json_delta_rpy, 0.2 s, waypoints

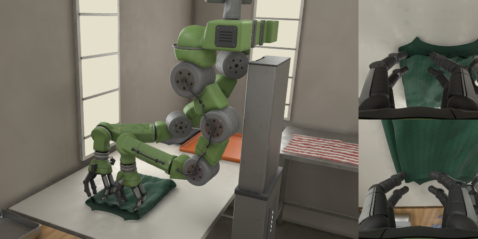R 498 154 52, 0 17 -98, -100 -1 0, 46, tips 18 -31 146, 18 31 147, -18 31 147, -18 -31 147. L 343 156 53, 0 -8 -100, 100 0 0, 46, tips 18 31 146, 18 -31 146, -18 -30 146, -18 31 146. Base. Camera -366 1260 779, 40 -87 -28, -90 -43 3

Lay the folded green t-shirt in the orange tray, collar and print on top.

{"right": {"position": {"x": 1.9, "y": -3.2, "z": -18.0}, "rotation": {"roll": 0.3, "pitch": -0.2, "yaw": 0.0}, "thumb": {"thumb_x": 0.0, "thumb_y": 0.5, "thumb_z": 0.4}, "index": {"index_x": 0.0, "index_y": 0.3, "index_z": 0.1}, "middle": {"middle_x": 0.0, "middle_y": -0.2, "middle_z": 0.2}, "ring": {"ring_x": 0.0, "ring_y": -0.3, "ring_z": 0.1}}, "left": {"position": {"x": -1.3, "y": -3.9, "z": -21.8}, "rotation": {"roll": 0.3, "pitch": -0.1, "yaw": 0.0}, "grip": 0.37, "thumb": {"thumb_x": 0.0, "thumb_y": 0.2, "thumb_z": -0.7}, "index": {"index_x": 0.0, "index_y": -0.6, "index_z": 0.1}, "middle": {"middle_x": 0.0, "middle_y": -0.4, "middle_z": 0.1}, "ring": {"ring_x": 0.0, "ring_y": 0.4, "ring_z": 0.1}}, "base": {"forward": -0.1, "left": -0.1, "turn_left": 0.0}}
